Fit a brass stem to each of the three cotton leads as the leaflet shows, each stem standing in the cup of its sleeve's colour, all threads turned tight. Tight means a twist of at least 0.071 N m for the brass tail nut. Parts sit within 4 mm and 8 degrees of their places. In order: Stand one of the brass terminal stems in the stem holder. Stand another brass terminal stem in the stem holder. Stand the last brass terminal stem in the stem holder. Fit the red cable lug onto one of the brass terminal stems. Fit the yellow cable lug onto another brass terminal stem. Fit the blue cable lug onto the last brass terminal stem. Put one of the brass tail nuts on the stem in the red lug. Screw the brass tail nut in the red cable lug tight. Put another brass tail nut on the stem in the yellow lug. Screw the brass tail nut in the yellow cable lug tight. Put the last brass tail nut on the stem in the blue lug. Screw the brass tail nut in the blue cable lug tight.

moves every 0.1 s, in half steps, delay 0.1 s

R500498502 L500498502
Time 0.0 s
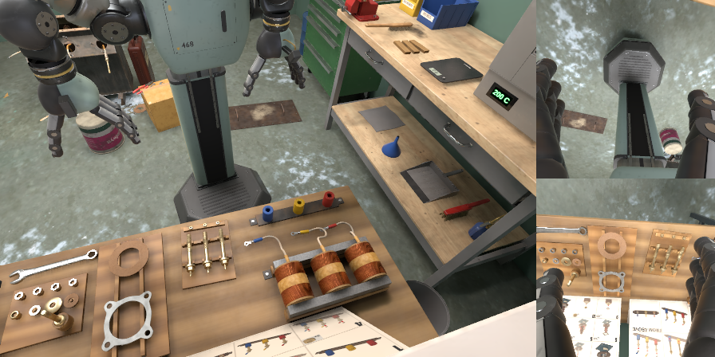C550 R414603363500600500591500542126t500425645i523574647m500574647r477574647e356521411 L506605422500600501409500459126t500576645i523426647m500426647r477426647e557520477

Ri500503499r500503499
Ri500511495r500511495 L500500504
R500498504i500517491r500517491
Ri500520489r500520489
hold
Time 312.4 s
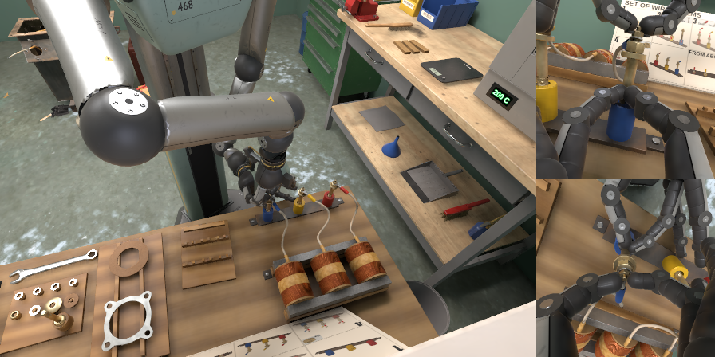C550 R506659371498600504565498576004t500488629i523578645m500509630r477578645e456560324 L503674374542481412409490459000t500507644i523404634m500494648r477405635e488623476

Rt500512492m500481487
R496502504t500505498m500492496
R496500502t500499500m500500501
R498500502m500501500e504492500
R498500502500496500500t500499500e510480499
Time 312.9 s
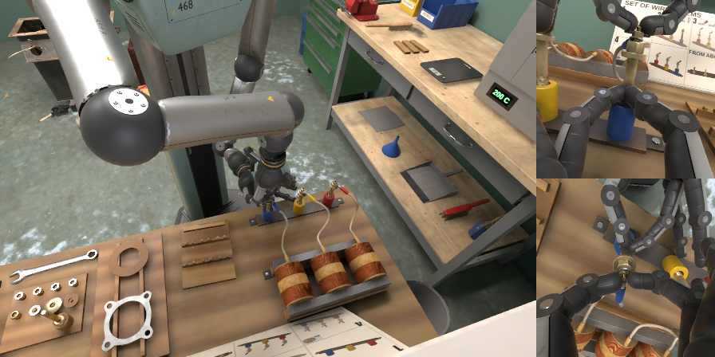C550 R506659371498600504565498576004t500488629i523578645m500509631r477578645e456560324 L503674375542481412409490459000t500507644i523404634m500494648r477405635e488623476

R498498502502474498500t500498500m500502500e514466499
R498498500502446498500t500498500m500502500
R500498500502416498500
R498498500502394496500i500510495m500502500r500510495
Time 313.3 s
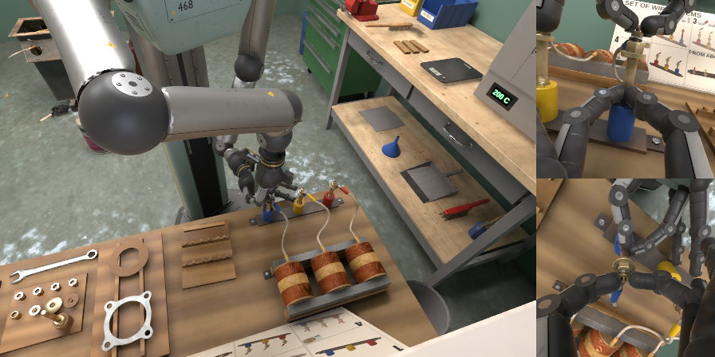C550 R505659372498600505548497588007t500486629i523578645m500511631r477578645e459554324 L503674374542481412409490459000t500507644i523404634m500494648r477405635e488623476

R500498500502386496500t500501500i500512494m500501500r500512494
R498500498502384496500i500511494r500511494
R498500498504382496500t500501500i500509495r500509495
R498498500504384496500i500509494r500510493
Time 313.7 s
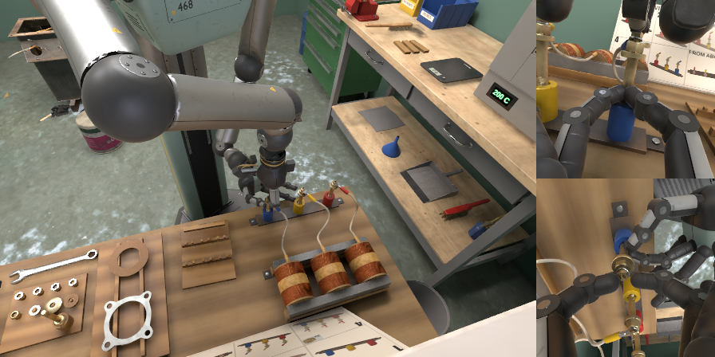C550 R505659372498600504467495594009t500485629i523588640m500512631r477588640e461549324 L503674374542481412409490459000t500507644i523404634m500494648r477405635e488623476

R498498500502384496500i500509494r500509494
R498500498502386496500
R498500498504382496500e519468510
R498498498504382496500i500502498r500501499
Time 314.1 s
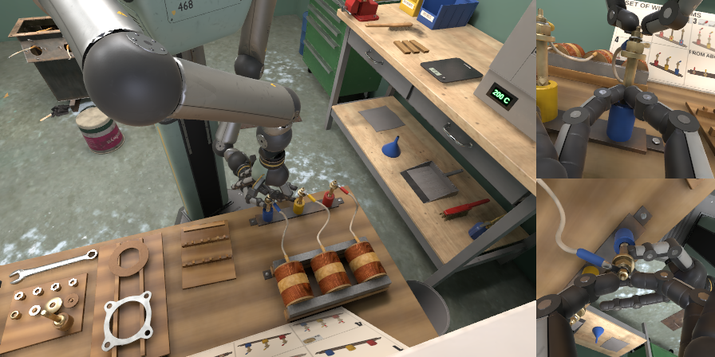C550 R505659372498600504406497535009t500485629i523598633m500512631r477598633e464544325 L503674374542481412409490459000t500507644i523404634m500494648r477405635e488623476

R500498498502386496500i500502498r500502498
R500500498502386496500i500503497r500503497
R498500498502386496500e519466514
R500500498504390496500i500502498
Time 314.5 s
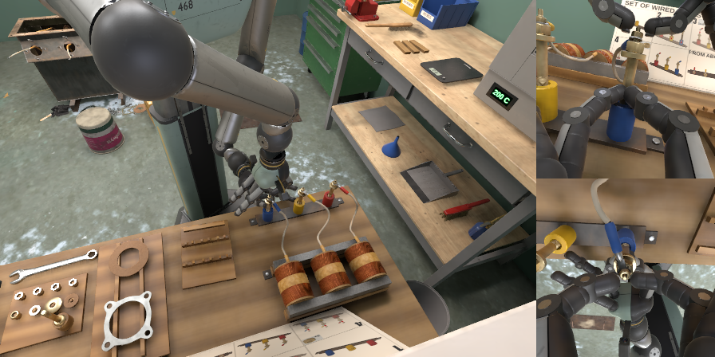C550 R505659371498600504414500450009t500486629i523600631m500512631r477598633e468537328 L503674374542481412409490459000t500507644i523404634m500494648r477405635e488623476

R500500498502426498500r500503498e509488507
R498500500500470498500
Rr500504496
hold
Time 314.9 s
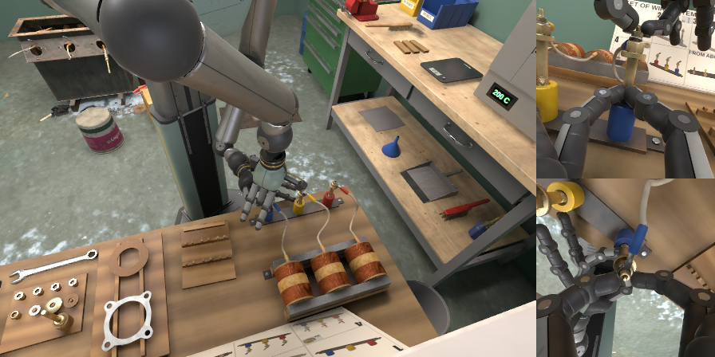C550 R505659371498600504453503412009t500486629i523602629m500512631r477600632e471533330 L503674374542481412409490459000t500507644i523404634m500494648r477405635e488623476

R500500498t500501500m500499500r500502498
R500502498500502502500t500505500m500495500
Re496514496
Rt500500499m500495500
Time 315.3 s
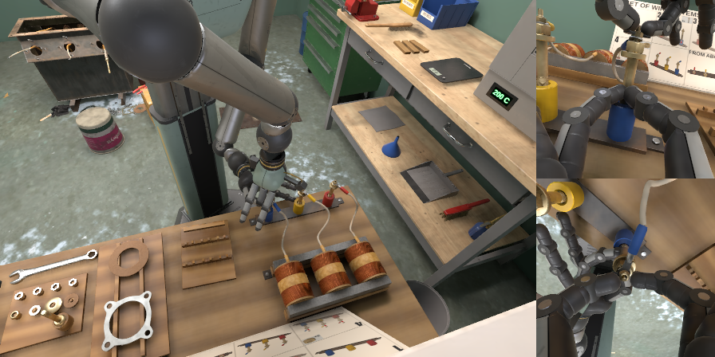C550 R505660371498600504452503412007t500486629i523602629m500511631r477602629e471533330 L503674374542481412409490459000t500507644i523404634m500494648r477405635e488623476

R498502498500502500500t500501499m500496498
R498504500500524500500t500503497i500497502m500494496r500497503e483530487
R498502502500552502500t500505498i500496503r500496504e468552477
R498502500498582502500t500504498r500495504
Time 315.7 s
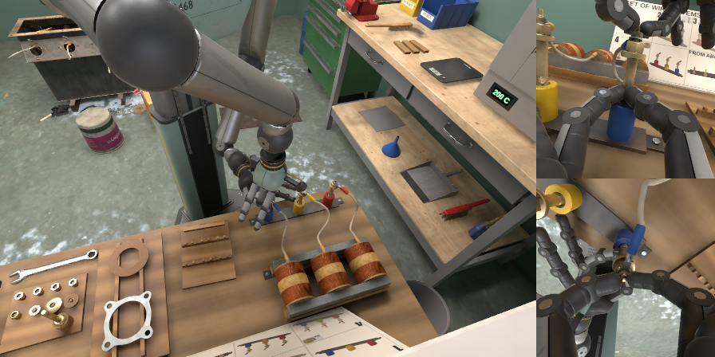C550 R505660371498600504446502416005t500487629i523602630m500509631r477602629e469537328 L503674374542481412409490459000t500507644i523404634m500494648r477405635e488623476

R498502500496604504500r500497502
R498502502496614504500
R498502502496620504500i500499501r500498501
R498502502498620504500
